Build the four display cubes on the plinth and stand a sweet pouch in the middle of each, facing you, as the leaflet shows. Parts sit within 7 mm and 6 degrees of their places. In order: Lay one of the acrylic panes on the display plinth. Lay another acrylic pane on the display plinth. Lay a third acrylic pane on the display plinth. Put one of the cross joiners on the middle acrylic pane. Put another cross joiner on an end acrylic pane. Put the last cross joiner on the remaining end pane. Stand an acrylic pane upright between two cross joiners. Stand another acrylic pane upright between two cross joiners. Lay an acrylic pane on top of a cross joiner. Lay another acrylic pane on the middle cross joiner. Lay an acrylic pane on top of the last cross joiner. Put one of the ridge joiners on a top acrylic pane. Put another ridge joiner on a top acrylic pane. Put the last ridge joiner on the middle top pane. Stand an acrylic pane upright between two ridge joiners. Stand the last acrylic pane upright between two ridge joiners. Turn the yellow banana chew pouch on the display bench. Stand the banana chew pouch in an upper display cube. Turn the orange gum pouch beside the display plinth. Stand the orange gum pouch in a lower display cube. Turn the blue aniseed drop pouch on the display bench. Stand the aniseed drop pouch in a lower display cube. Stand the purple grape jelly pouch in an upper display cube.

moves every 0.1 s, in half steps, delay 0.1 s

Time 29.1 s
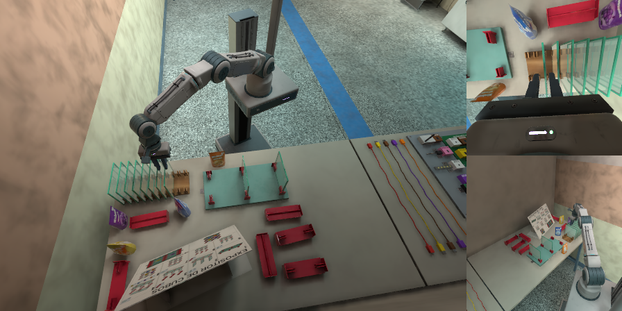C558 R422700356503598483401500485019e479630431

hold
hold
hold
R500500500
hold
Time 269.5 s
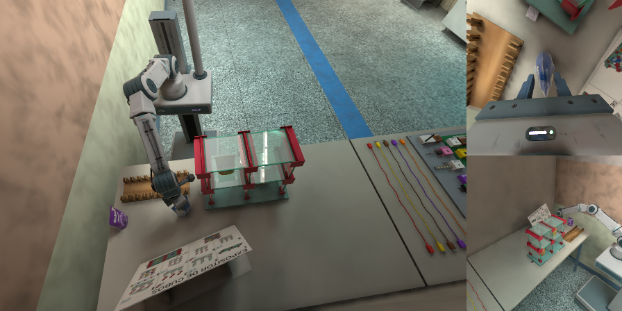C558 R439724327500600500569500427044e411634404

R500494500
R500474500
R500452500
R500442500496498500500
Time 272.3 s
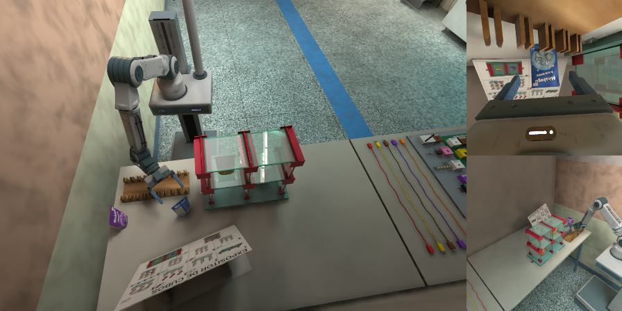C558 R430724337562542434573500568101e401620412

hold
hold
R512506488
R524514474
R534522466
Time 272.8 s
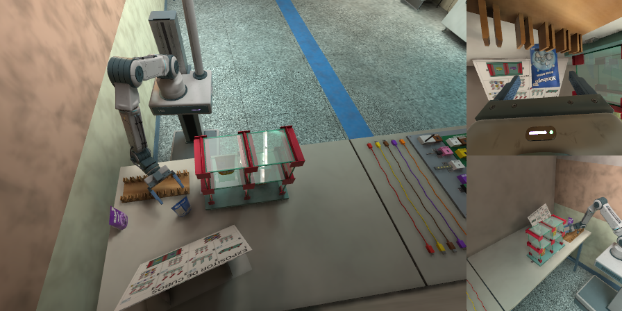C558 R431725335562542434573500568101e403622411

R534522466
R531520466
R531522466
R528520469
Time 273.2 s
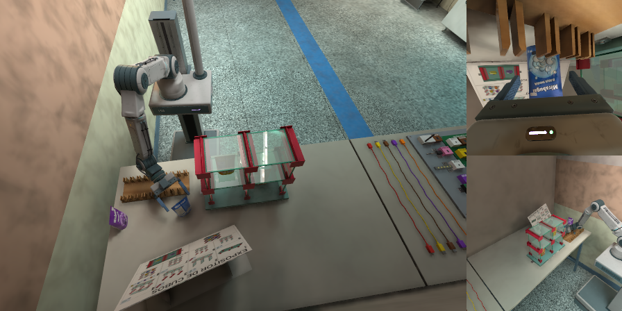C558 R438730328562542434573500568101e406628407

R522516478
R511506487500502500500
hold
hold
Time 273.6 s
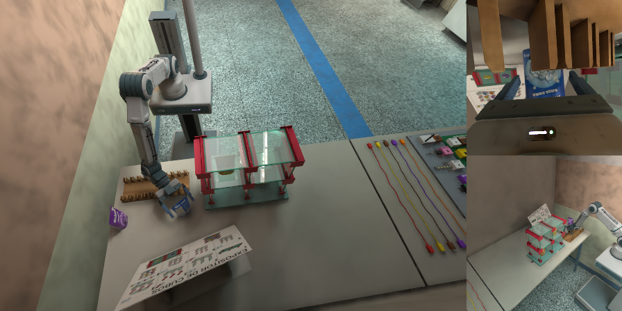C558 R442732324562542434573500568101e408631406

R499500503500500500473
hold
R500500500
hold
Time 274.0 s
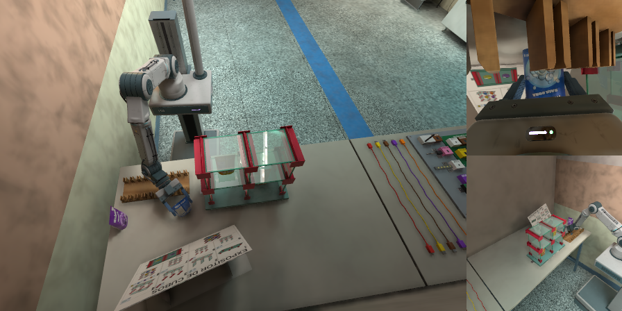C558 R442732324562542433574500568077e408631406

R500500500
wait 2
R498476501502498499500
R500452504
R509432511506498499500
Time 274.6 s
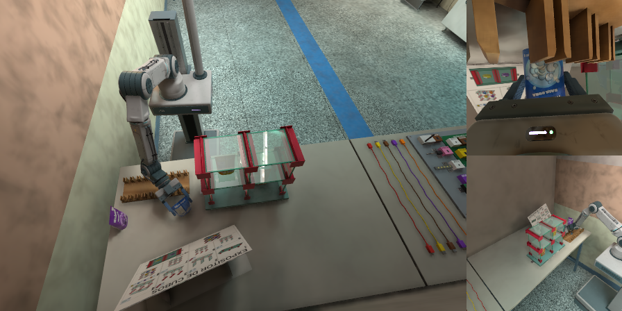C558 R442729324562542434573499568077e408630406

R519428521512496500500
R516420528515496498500
R501418534517498502500
R477422539523512512500
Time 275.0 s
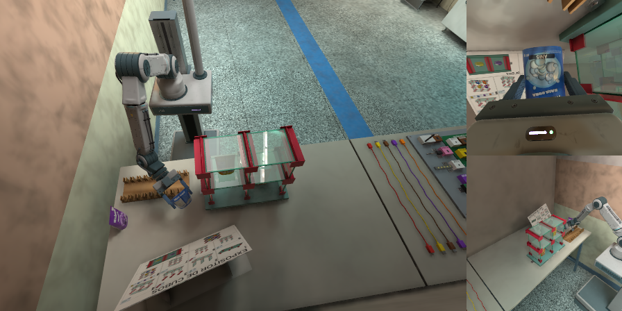C558 R445714329564547439572493569077e409617414

R459426545530524524500
R449434548530530531500
R447444547524530530500
R449454548517528525500
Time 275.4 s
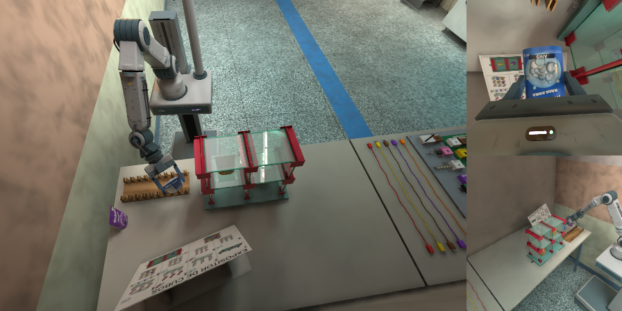C558 R436700338544568442583494556077e412598431

R460460554514524520500
R476460570510518517500
R492460586507516517500
R519464596504512514500
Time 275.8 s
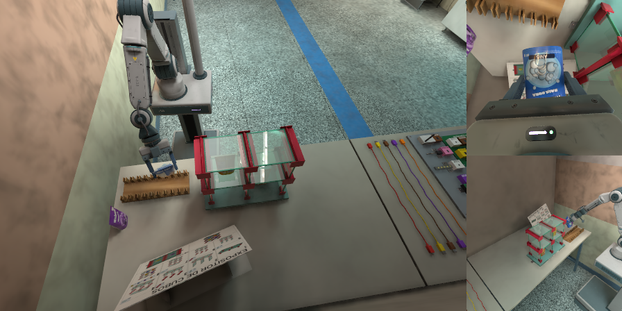C558 R429691351525578443591502542077e415587447

R544472595502508511500
R556488581500504507500
R559502565497502506500
R561512557496502505500
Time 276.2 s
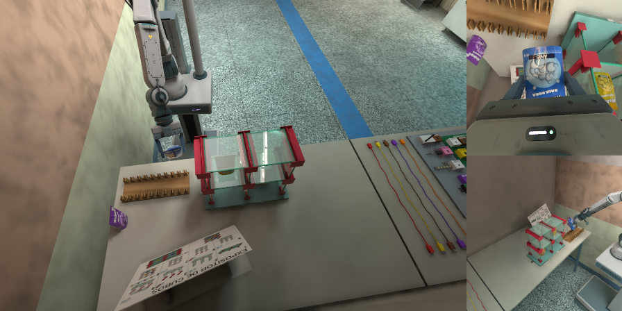C558 R438686369516579441593508537077e419580466

R574530559496502505500
R586552561495504507500e546508499
R591570556493504508500e564518479
R590578547491504508500e578528464
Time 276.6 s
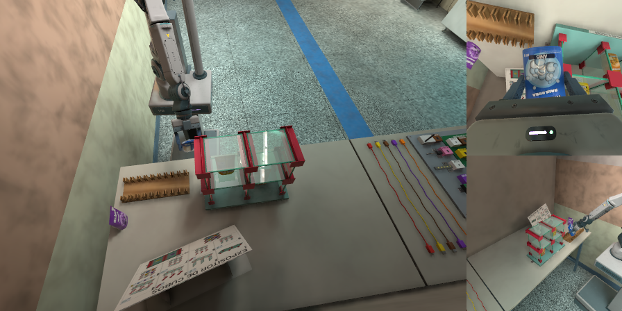C558 R453694381511578438593514534077e424580470

R585584538487506505500e592542451
R583586528481510504500
R578580515475512496500
R567570503470512488500
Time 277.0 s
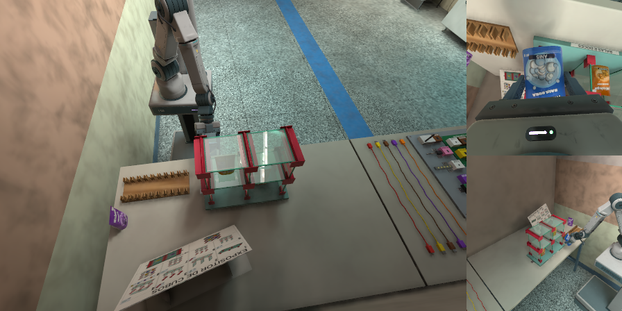C558 R471711388504571429594521527077e443588461

R553556495467510480500
R543544491468506473500
R540534488471504470500
R534526487477504472500
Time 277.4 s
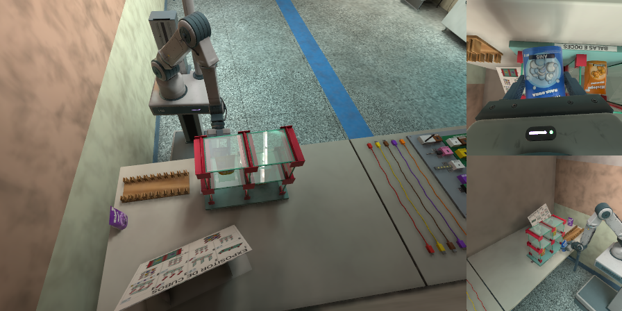C558 R481722387509552415598511517077e462604450

R524516477486504480500
R512508472494502490500
R502502476497502495500
hold
